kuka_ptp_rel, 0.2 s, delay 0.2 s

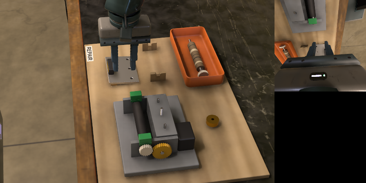R joints 10 26 40 111 -20 52 -45, 478 172 116, -3 0 -100, -100 8 3, 30. Torso joints 508. Base. Camera 326 -644 784, 16 72 -67, 97 -22 0

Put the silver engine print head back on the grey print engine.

PTP_REL {A1 -5.17, A2 3.84, A3 -1.07, A4 -2.43, A5 -1.32, A6 -0.25, A7 4.28}
